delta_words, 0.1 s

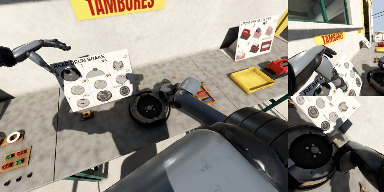R 118 587 409, 0 100 0, -56 0 83, 6, tips 17 36 123, 25 60 124, 6 58 124, -14 43 57. L -338 313 410, 59 78 22, -26 44 -86, 96, tips 17 13 122, 29 -106 123, 6 -107 125, -18 -107 121. Camera 682, 0 81 59, 100 0 0

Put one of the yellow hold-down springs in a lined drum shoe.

R down 5 tipaway 0 close 6t500508498i500496499m500496499r500499500 L right 0t500500500i500500500
